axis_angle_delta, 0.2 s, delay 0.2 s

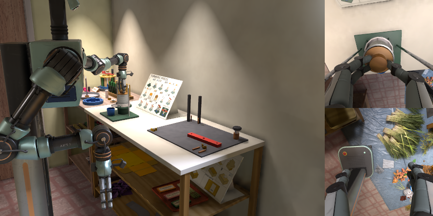R 185 -260 825, 0 -6 -100, 1 -100 6, 126, tips 0 -75 146, 12 74 147, -12 74 147. L 385 775 1007, -2 0 -100, 18 -98 -1, 31, tips 0 25 145, 12 -24 146, -12 -23 147. Base. Camera 151 -1210 1426, 25 93 -27, 97 -26 1

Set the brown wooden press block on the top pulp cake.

right thumb: 0.0 0.0 0.0; index: 0.0 0.0 0.0; middle: 0.0 0.0 0.0
left position: 0.0 0.0 -0.1; gripper: 3.5; thumb: 0.0 0.3 0.0; index: 0.0 -0.3 0.0; middle: 0.0 -0.3 0.0
base: 0.0 0.0 0.0
